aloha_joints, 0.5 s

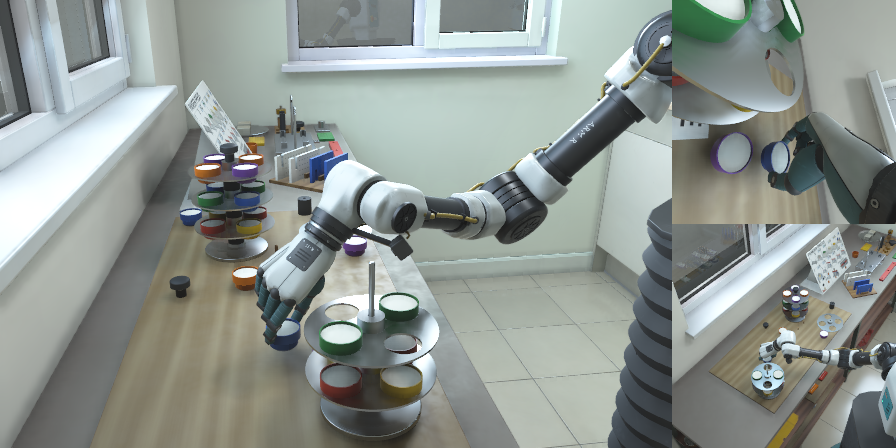R joints 20 33 92 24 -67 -20, 545 -471 62, 9 -36 -93, 97 24 0, 29, tips 15 15 124, 16 74 126, 6 44 69, -10 40 61, -21 40 55. Torso joints 316. Base. Camera 983 119 504, -63 -68 -36, -73 68 -1
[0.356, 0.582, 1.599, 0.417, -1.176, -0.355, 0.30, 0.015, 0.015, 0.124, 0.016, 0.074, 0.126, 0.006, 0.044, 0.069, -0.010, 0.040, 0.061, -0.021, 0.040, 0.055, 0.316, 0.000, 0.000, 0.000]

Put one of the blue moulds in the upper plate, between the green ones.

[0.646, 0.406, 1.602, 0.224, -1.468, -0.380, 0.15, 0.016, 0.030, 0.123, 0.017, 0.059, 0.123, 0.006, 0.044, 0.064, -0.010, 0.040, 0.058, -0.021, 0.041, 0.052, 0.316, 0.000, 0.000, 0.000]
